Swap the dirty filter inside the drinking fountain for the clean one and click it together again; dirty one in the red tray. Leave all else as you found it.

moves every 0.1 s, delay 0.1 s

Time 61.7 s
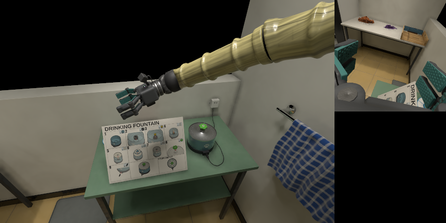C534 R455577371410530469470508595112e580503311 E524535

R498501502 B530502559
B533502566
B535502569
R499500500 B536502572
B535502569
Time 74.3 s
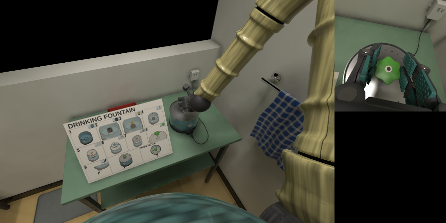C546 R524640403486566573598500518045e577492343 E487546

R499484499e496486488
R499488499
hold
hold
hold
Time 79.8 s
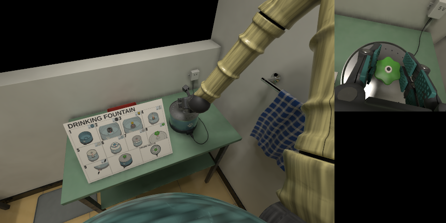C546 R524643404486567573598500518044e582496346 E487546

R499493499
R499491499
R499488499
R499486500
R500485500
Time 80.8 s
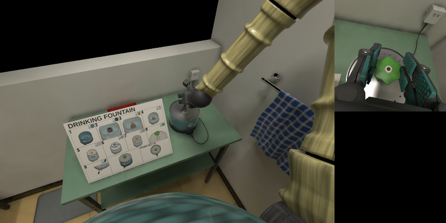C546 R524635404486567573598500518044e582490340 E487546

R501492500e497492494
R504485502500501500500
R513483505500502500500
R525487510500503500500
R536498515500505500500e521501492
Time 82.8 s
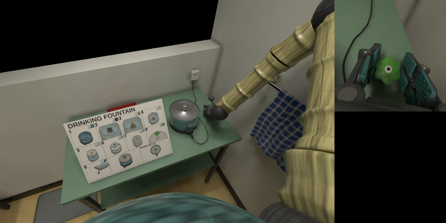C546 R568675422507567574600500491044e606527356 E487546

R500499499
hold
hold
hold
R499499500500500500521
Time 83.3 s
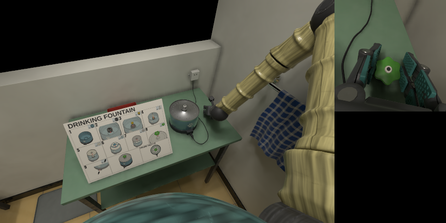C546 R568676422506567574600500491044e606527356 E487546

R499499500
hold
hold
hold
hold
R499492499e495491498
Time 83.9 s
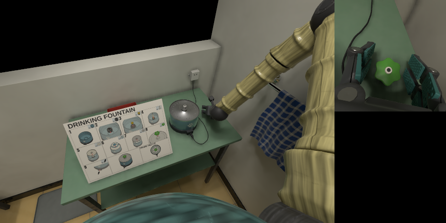C546 R568676422506567574600500491066e606527356 E487546

R499483499e496483494
R497470499500498499500e499473487
R495460497499497499500e499464481
R489454494499495500500e496458477
R483452492499494500500e493457475
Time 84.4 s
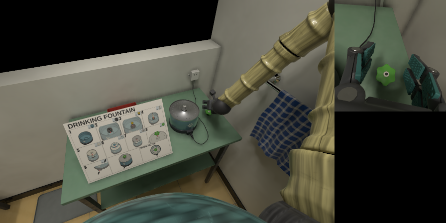C546 R567662421504567574600500495066e605516350 E487546

R477454489499494500500e489459476
R471459486499494500500e484463479
R464467483500493500500e480468483
R459473480500493499500e476474488
R455481478499493499500e474480493
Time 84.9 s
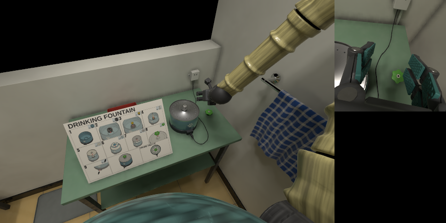C546 R551640414495568574600500507066e599495338 E487546

R454487478499494500500e473485498
R456495479499495501500e473491503
R461499481500496500500
R470502485500497500500
R480503490
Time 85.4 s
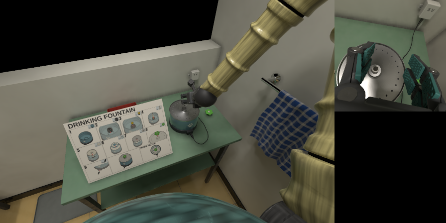C546 R530635403489568572599499516066e584488338 E487546

R491502496
R498501499
hold
hold
R499505502
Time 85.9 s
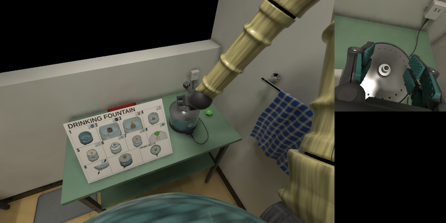C546 R525636401488568572598499517066e580489340 E487546

R499511504
R498519505e497516515
R498523505e496520518
R498521504e498519517
R499514502e501513511
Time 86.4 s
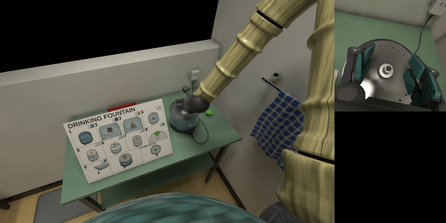C546 R524644403488568572598499517066e579495345 E487546

R500507499e501506505
hold
hold
R499499500500500500460
R500500500500500500460
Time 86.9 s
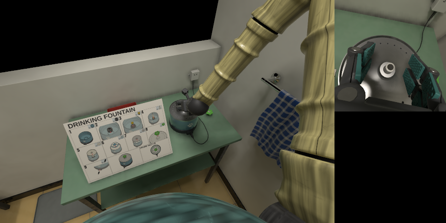C546 R524648403488568572598500517066e580499349 E487546

R500500500500500500460
R500500500500500500460
R499500500500500500490
R499499500500500500490
R499499500500500500490
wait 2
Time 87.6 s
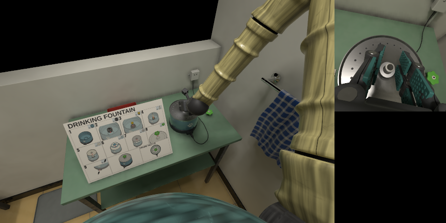C546 R524648403488568572598499517030e579499349 E487546

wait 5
R500493500
R500484500
R499474499
R501467499e499470475
R511469496500502500500e504471472
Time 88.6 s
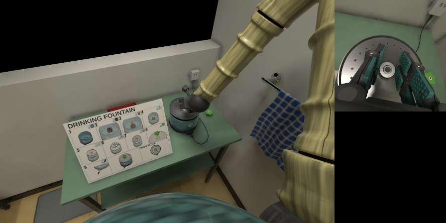C546 R524641403488568572598499517030e580493344 E487546

R524474493500504500500e512476472
R539482489500508500500
R549489486500511500500
R552497484500513500500e524494482
R553503484500515499500
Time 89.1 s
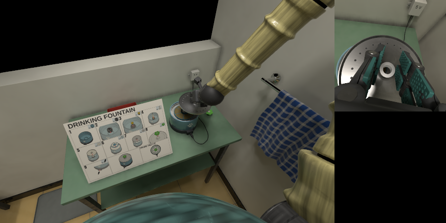C546 R537630400493568573600500509030e589482330 E487546

R552512485500516499500
R549520486500517499500e517514507
R546529486500517499500e514522517
R541536488500517499500e513529524
R535542489500516499500e512537530
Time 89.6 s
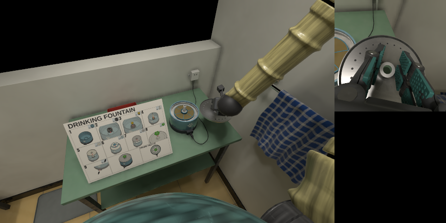C546 R567638391516568571598500478030e601488329 E487546

R530545490500514500500e511542532
R525546492500512500500e510545531
R520544494500509500500
R512533495500505500500e520539515
R507521496500503500500e526532505
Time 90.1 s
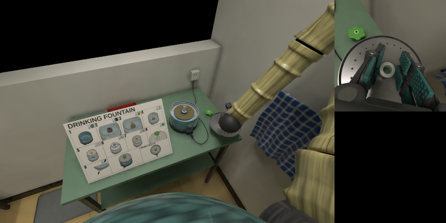C546 R583661386533568565590500456030e608510345 E487546

R503510497e518519500
Re507507499
R499499500
hold
hold
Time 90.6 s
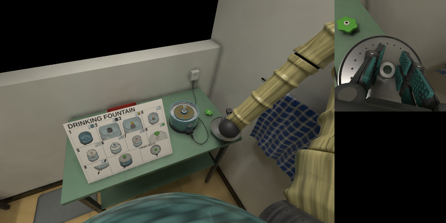C546 R585668385534568564588500453030e615519346 E487546

hold
hold
hold
R500499500
hold
hold
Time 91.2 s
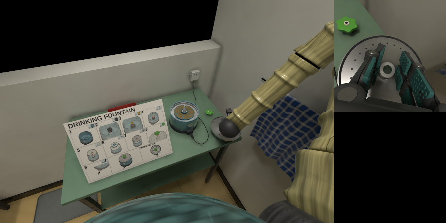C546 R585668385534568564588500453030e615519346 E487546

hold
R499506499e511513500
R499512499e523526498
R500515500e529531496
R500514500e527529495
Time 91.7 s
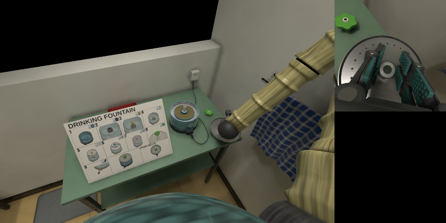C546 R585671385535568564588499453030e620524346 E487546

R499508500e516518497
R499501499e506506498
Re503501498
hold
R500500500500500500535
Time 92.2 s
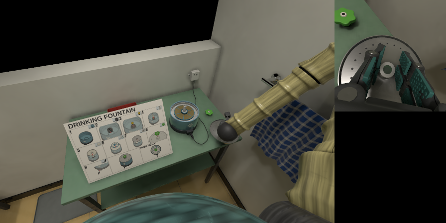C546 R585674385534568564588500453030e627532345 E487546

hold
hold
hold
hold
hold
Re492496504
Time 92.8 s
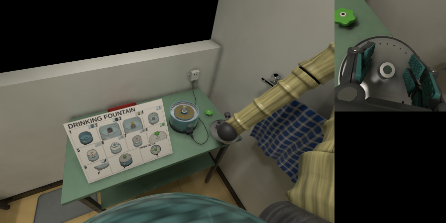C546 R585674385534568564588500453066e627532344 E487546

Re481489509
Re473486512
Re470485512
Re471486511
Re470487511
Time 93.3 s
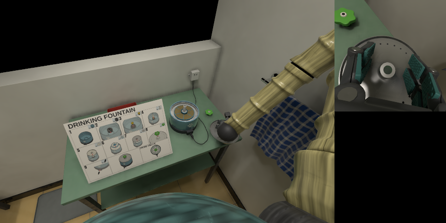C546 R585674385534568565588500453066e618526349 E487546

Re467487512
Re470489510
hold
hold
hold
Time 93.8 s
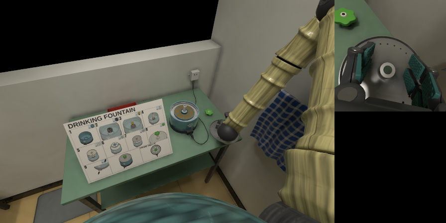C546 R585674385534568565588500453066e604521354 E487546

hold
hold
hold
R499491499e511495492
R497482500499498500500e526490481
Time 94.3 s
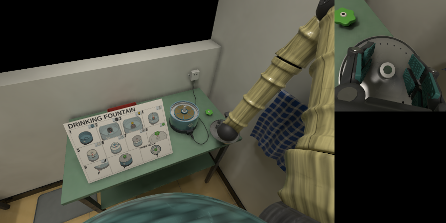C546 R585674385534568564588500453066e604521354 E487546

R489470503497494500500e534482470
R480461505495491500500e519468468
R470459508494489501500e492456474
R460461511493486501500e475452480
R456466512492484501500e467455483
